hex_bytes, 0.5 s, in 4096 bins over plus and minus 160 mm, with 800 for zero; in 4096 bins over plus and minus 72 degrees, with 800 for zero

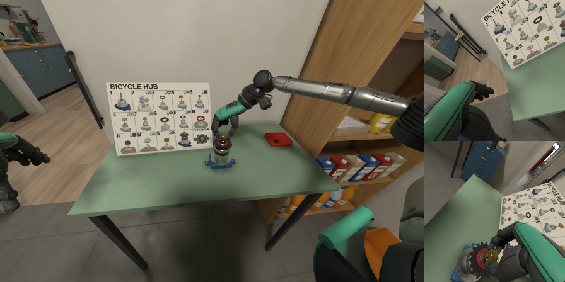R 62 304 430, 1 100 0, -100 1 3, 17, tips 15 31 124, 24 62 125, 6 63 126, -10 41 57, -22 41 51. L -354 252 178, 0 100 0, 41 0 -91, 96, tips 15 12 123, 21 -106 124, 4 -106 125, -13 -107 122, -28 -104 102. Base. Camera 447, 3 61 79, 100 -6 0

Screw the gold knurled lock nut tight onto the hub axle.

80480B80180480AD43FB58008008008008008008008008007F48187FA7FC80B7F4800800800800800800000800800800800800800800800800800800800800800800800800800
